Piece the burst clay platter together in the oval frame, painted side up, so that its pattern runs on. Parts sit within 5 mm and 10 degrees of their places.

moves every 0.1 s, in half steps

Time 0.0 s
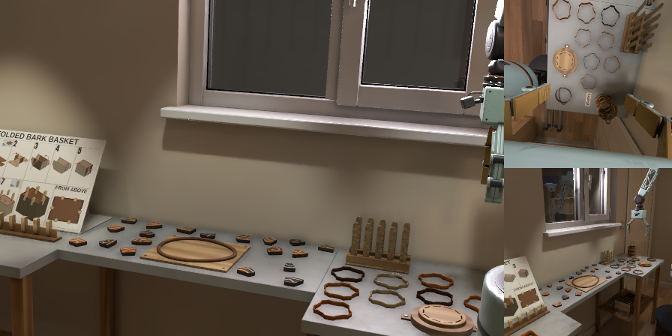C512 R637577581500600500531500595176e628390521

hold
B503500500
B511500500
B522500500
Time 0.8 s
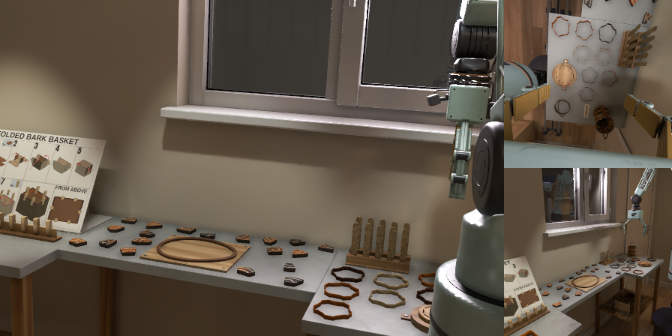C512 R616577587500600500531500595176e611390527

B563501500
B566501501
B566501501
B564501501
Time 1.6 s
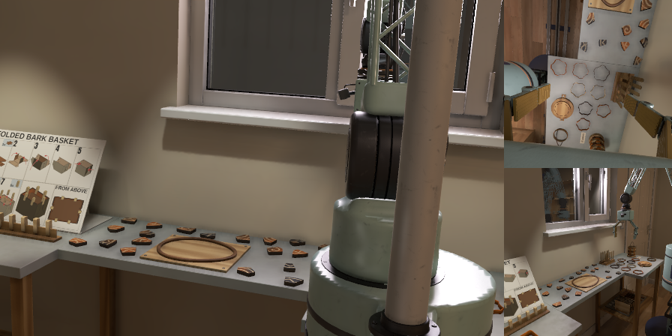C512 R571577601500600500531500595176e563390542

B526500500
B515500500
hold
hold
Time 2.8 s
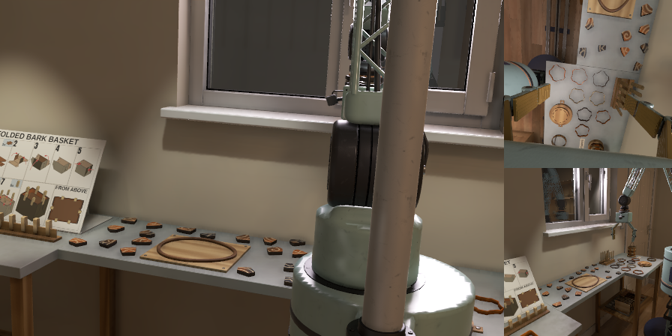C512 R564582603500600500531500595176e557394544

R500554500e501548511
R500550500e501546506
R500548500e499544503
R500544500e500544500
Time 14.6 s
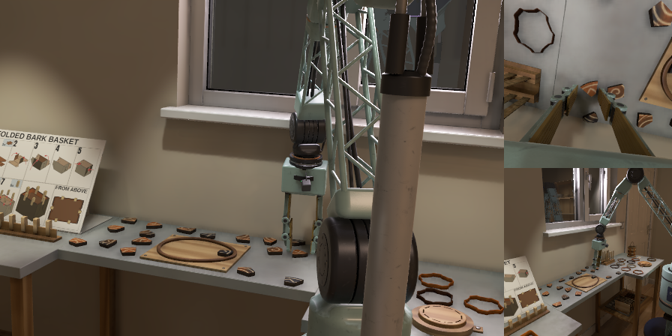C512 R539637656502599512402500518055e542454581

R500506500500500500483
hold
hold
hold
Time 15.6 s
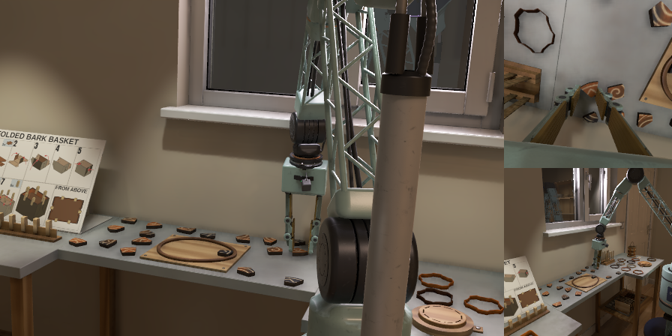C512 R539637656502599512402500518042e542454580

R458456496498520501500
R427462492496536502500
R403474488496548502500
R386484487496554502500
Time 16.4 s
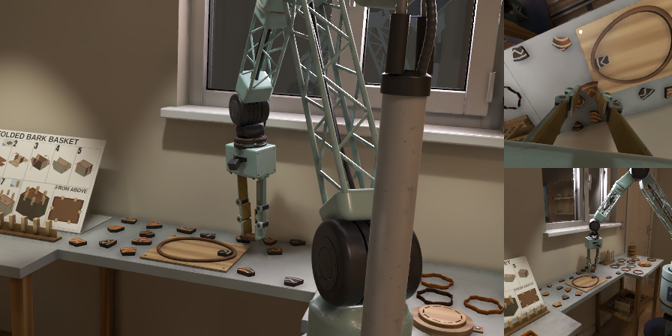C512 R501626651508599506434501575042e519452573

R372502485499562503500
R370506486499564503500
R369510484499564503500
R371514483501564502500
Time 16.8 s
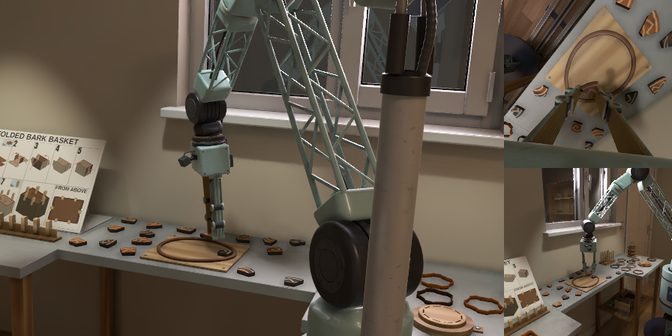C512 R475626648511599502473501596042e503457574

R371520483500564500500
R376522483500562500500
R403522490501546502500
R437518493501530502500
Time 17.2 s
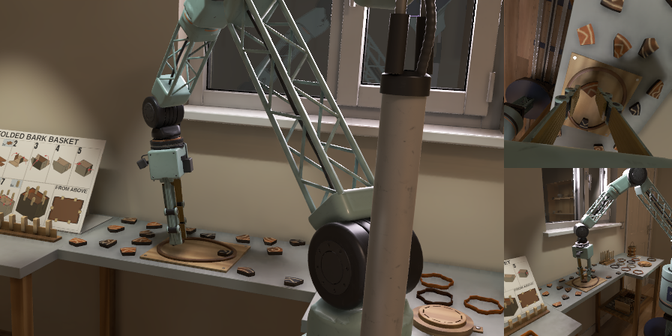C512 R450630645514599498514500599042e487465576

R470512497502516504500
hold
hold
hold
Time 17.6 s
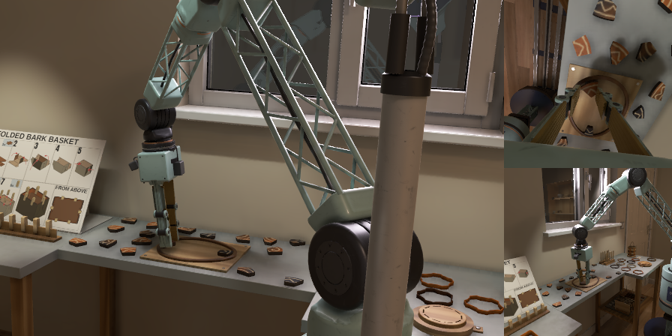C512 R447632645512599498521499598042e485467576

R503504501498498501500
R504508503500496500500
R504512503
R503512501
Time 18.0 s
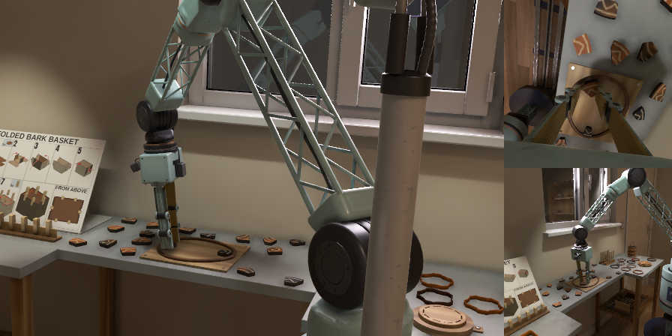C512 R447633645512599498520500598042e485467577

R497512499
R495510498
R496506500
R500504500500500500510
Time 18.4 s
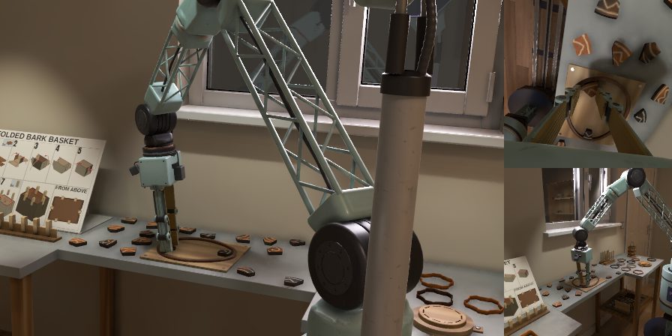C512 R447635645512599498520499598042e484468577

R500502500498500501507
hold
R500500500500500500500
hold
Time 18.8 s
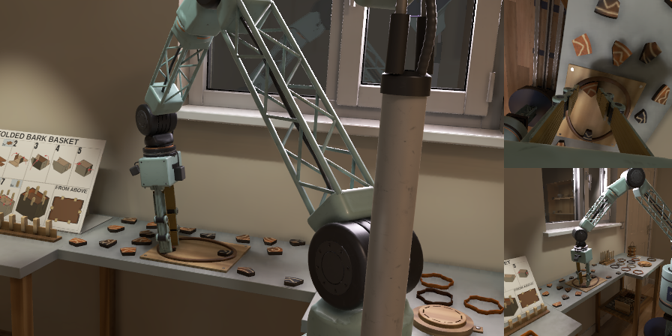C512 R447635645512599498520500598049e484468578

R500492500
R499482503500502500510
R493466517504506503500
R485456538509512509500
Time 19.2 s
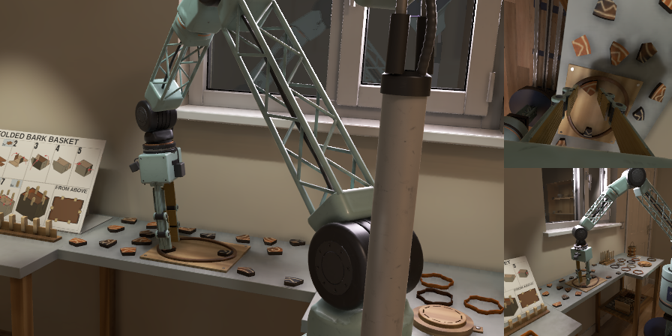C512 R446632646512599499521499598058e485467577

R475458571514520515500
R466468599518528522500
R460486618520534528500
R458494623522538531500
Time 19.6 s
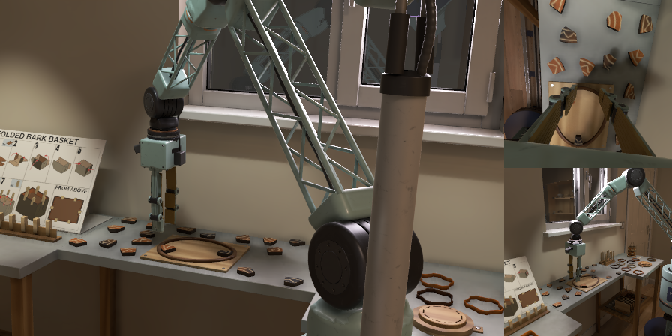C512 R440625664499600508540493592059e489467579

R456502622521538534500
R457512621520536537500
R457524621520534537500
R461532615519532535500
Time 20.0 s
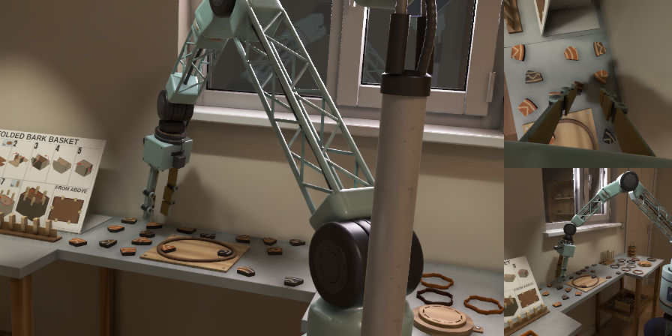C512 R431627689481596522563495577059e491474589

R470532588514526529500
R482526558511516522500
R490514529509508513500
hold
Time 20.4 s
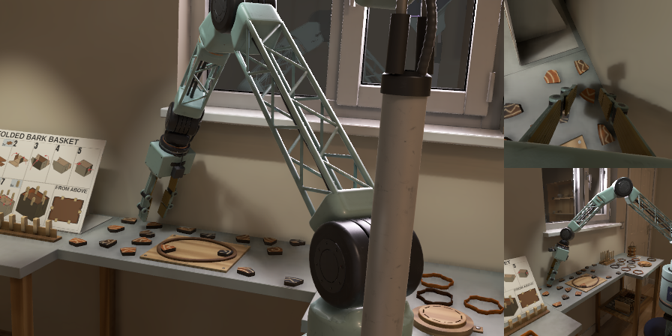C512 R427632703471591531573500568059e492481596

hold
hold
hold
hold
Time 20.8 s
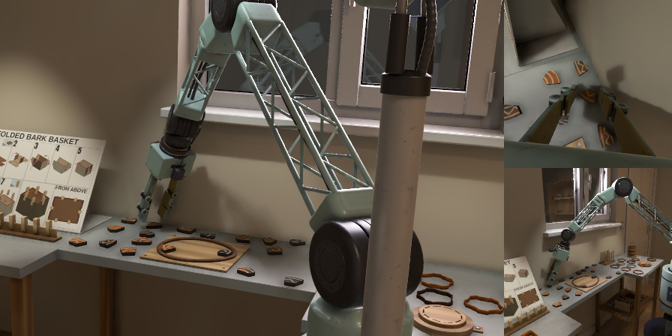C512 R426632703470590532574500568059e492480595

R497500499
hold
hold
hold
R500512500
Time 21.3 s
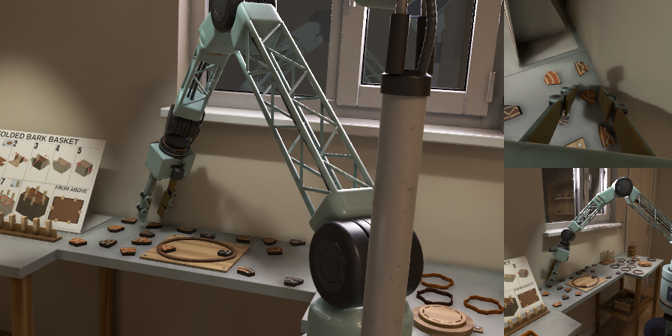C512 R426632703470590532574500568059e492480595

R500522500
R500528500
R501520497
R502512499
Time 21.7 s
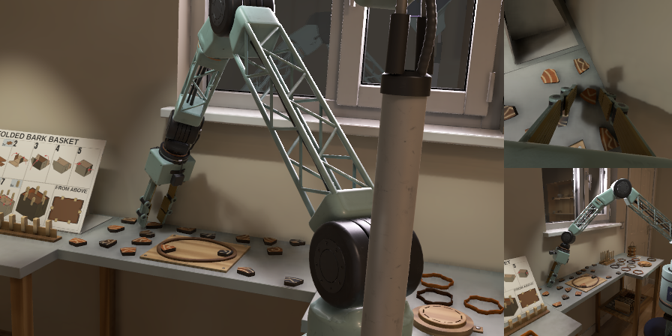C512 R426637703470590532574500568059e491482597

R500506500500500500483
hold
hold
hold
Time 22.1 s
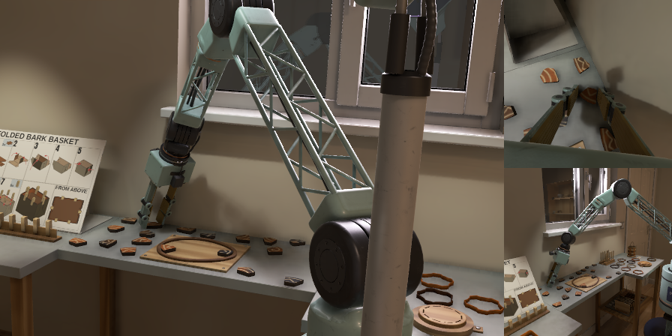C512 R426638703470590532574500568052e491483597

hold
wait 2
R500492500
R502480499
R504462494494510501500
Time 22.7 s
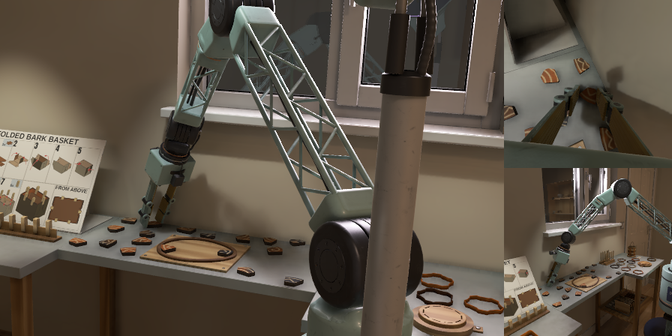C512 R426636703470590532574500568045e491482596

R507454488487524502500
R513460480482536500500
R514476480479544499500
R516484479478546500500
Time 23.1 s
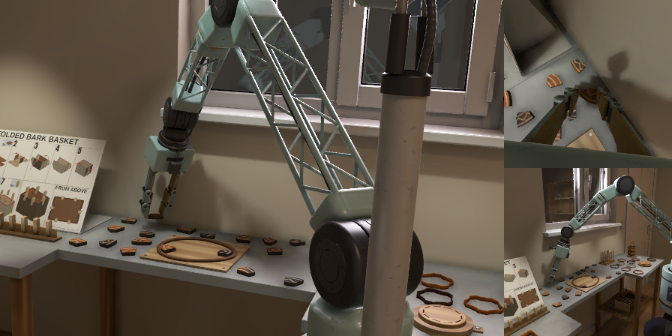C512 R428628699476593529587508549045e492477592

R517486476478550500500
R518488473477554498500
R516488474479558497500
R518490473478562495500
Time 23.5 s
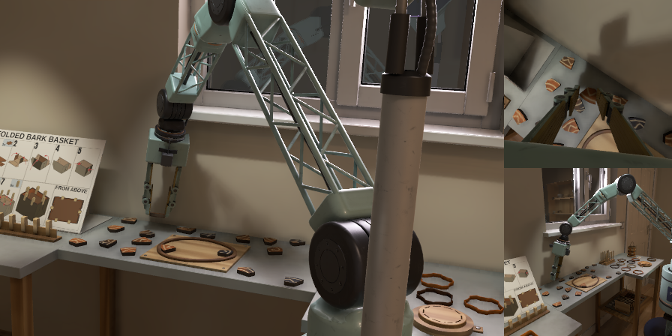C512 R432626694485597521599513511045e490476591

R519492471479564495500
R521494470480566492500
R522496467481568489500
R522496467483572488500
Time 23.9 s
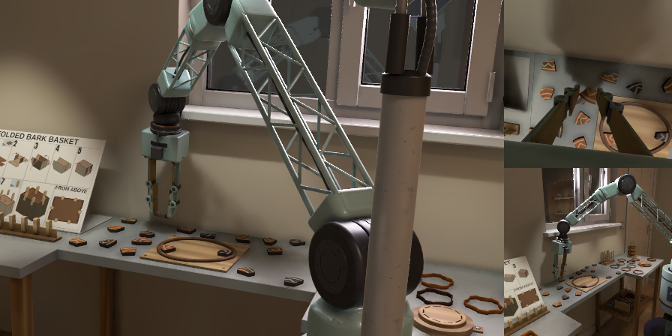C512 R436624688497599512593507463045e488477590

R522500467487574487500
R522502467489574483500
R523506464491576482500
R523508464492576479500
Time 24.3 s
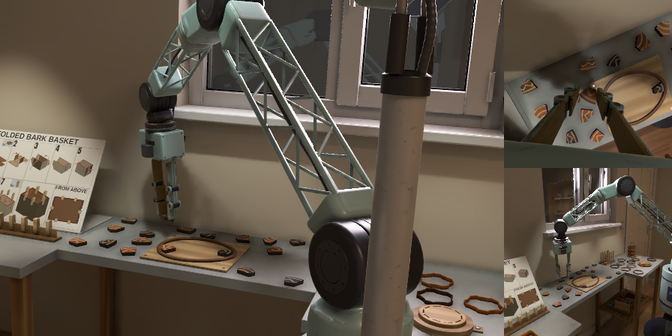C512 R440624682509600504566497425045e484480591

R523510464494576479500
R523512466497574477500
R523516466500576473500
R524520463504576471500
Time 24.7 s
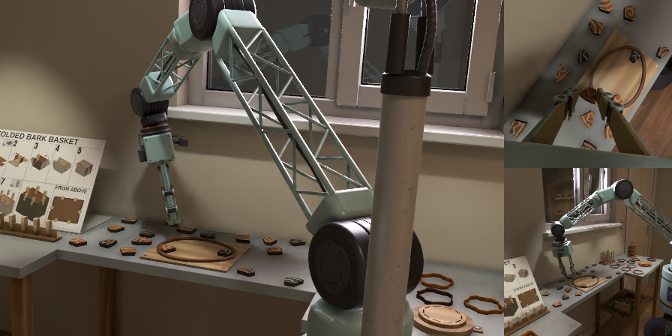C512 R446626673524597491509489401045e480486594

R523522464506574468500
R523524464509570469500
R516524474507554474500
R512518483505536482500
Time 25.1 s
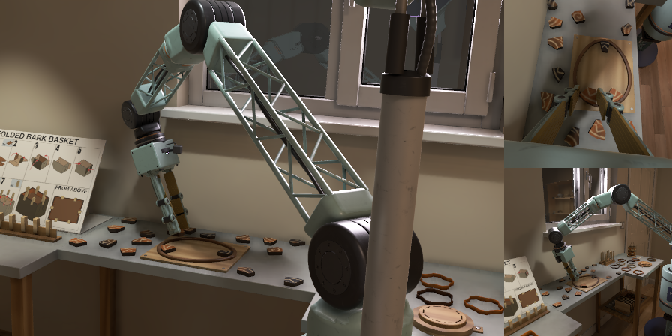C512 R450630667536592483464497407045e475493597

R505512491502518490500
hold
hold
hold
hold
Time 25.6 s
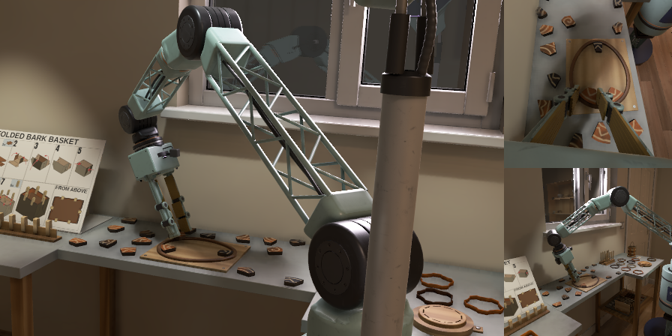C512 R451632666539590480453501412045e473496598

hold
R503498501
hold
hold
hold
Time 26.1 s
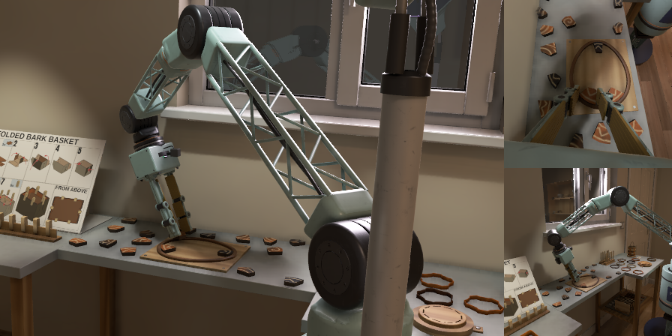C512 R451632666539590480453500412045e474496598

R500506496
R501510493
R500512496
R500510500
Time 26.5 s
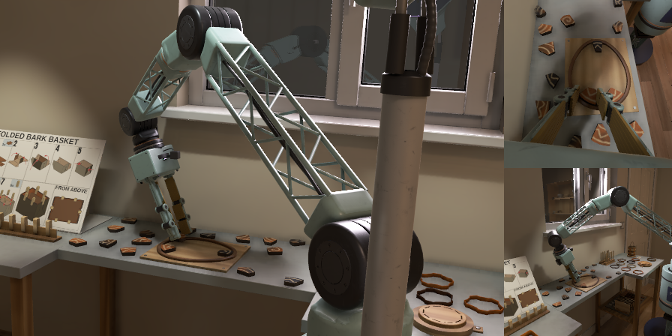C512 R451633665539590480453501412045e473496598

R499508503
R497506504
R496504502
R498504501500500500510
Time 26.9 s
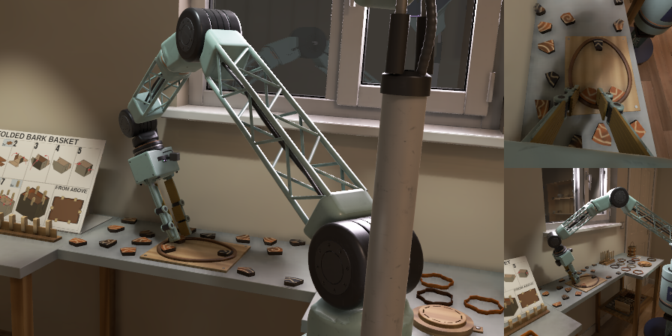C512 R451635665539590480453500412045e473497598

R500502500500498500506
hold
hold
R500498500
R500492500
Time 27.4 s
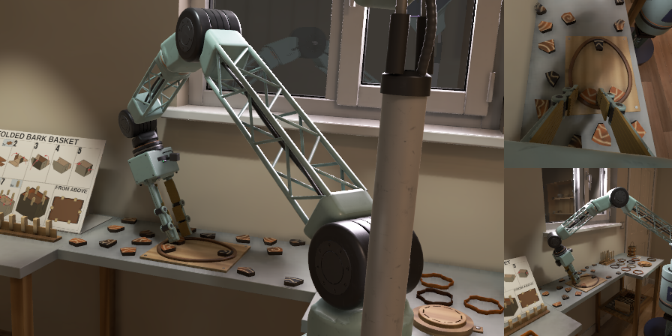C512 R451635665539590480454500411051e473497598

R500482500499500503508
R493470499496490506500
R484462499495476512500
R468468498491456522500
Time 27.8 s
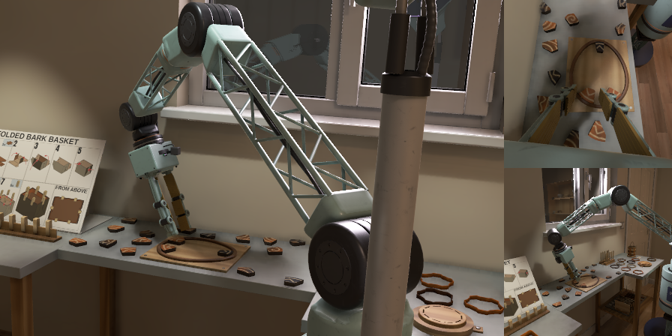C512 R449629665537591481461496408059e474493596

R457480499488438530500
R453494499488426535500
R450498498491424536500
R450504498494424534500
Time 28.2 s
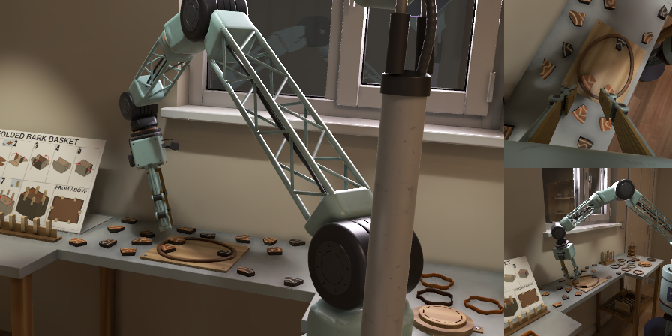C512 R440627665523597488511485402059e477485591

R450510498498426532500
R452518497501426529500
R453524499504426527500
R459524498505436524500
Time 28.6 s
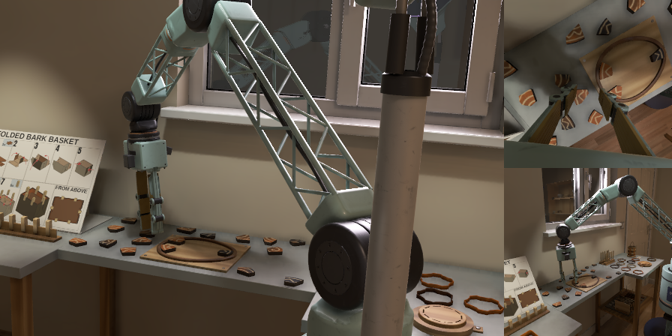C512 R430630665508600497562492422059e478480587

R472522498504454518500
R485516501504474512500
hold
hold
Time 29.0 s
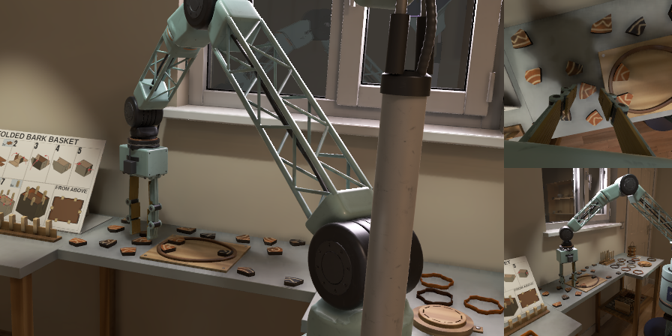C512 R426634665501600500579500439059e479479586

hold
R499502498
R499510498
R498518496
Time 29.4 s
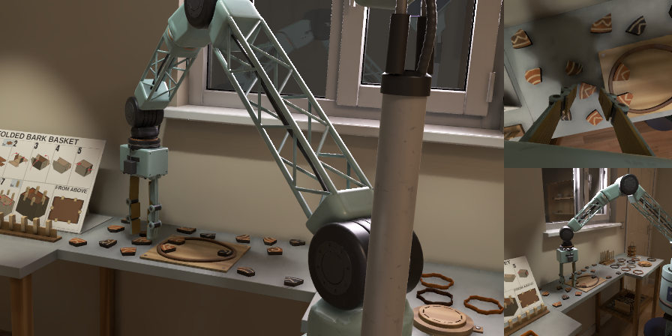C512 R426634664500600500579500438059e479479586

R499522498
R499518498
R500510500
R500506500500500500483
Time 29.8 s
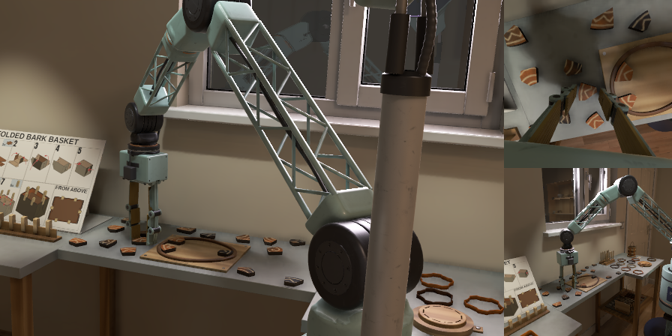C512 R425638664500600500579500438059e478481587

hold
hold
hold
hold
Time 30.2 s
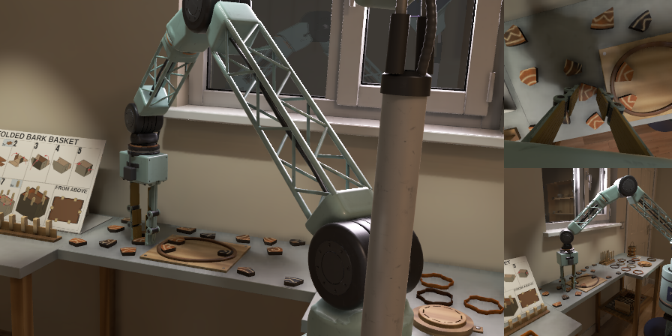C512 R425638664500600500579500438047e478481588

hold
R500498500
R500490500
R502478499500498500500
R507466492500486500500
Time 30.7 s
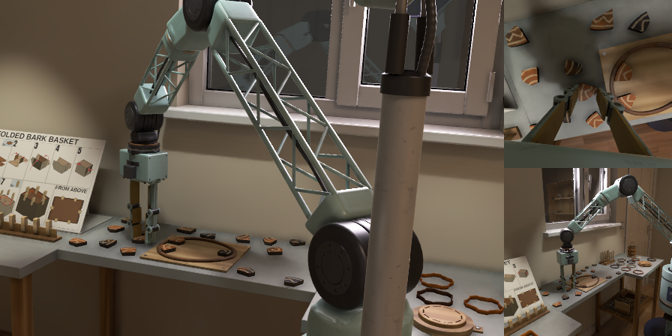C512 R425637664500600500579500438046e478480587

R517460485500472500500
R531468472500448500500
R543478461500428500500
R548492456497418499500
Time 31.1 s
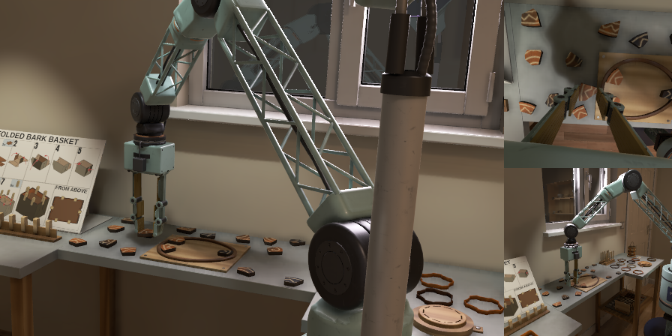C512 R431630659499600501595501469046e483472581

R549492456497418499500
R548498456496420497500
R549500456498420496500
R548504456498418496500
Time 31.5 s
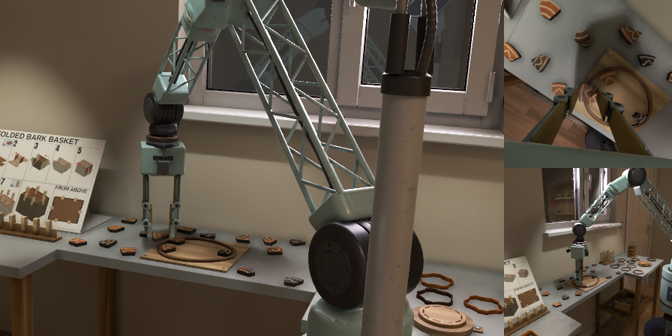C512 R441629650499600501596501527046e489465576

R549508456498416496500
R545512460499422498500
R535512467497442499500
R522510478497462499500
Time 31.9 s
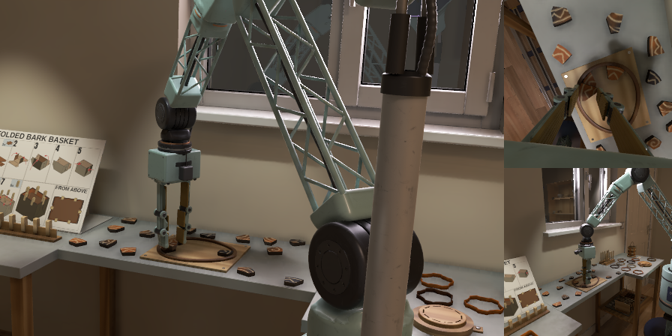C512 R450631641499600501569500572046e493460573

hold
R502500499499494498500
R500500500499500498500
hold
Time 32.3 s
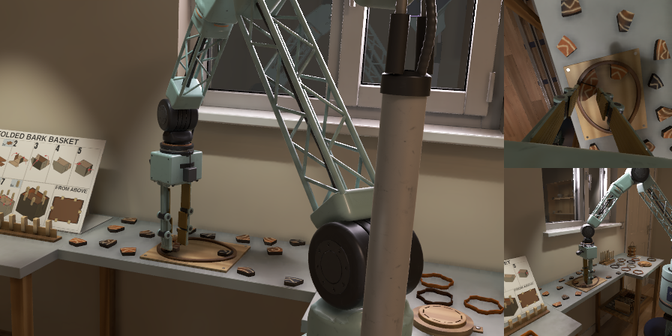C512 R451632640500600500563500578046e493460573

R500502500500500500500
R504506500500498500500
R506510499500496500500
R504512500
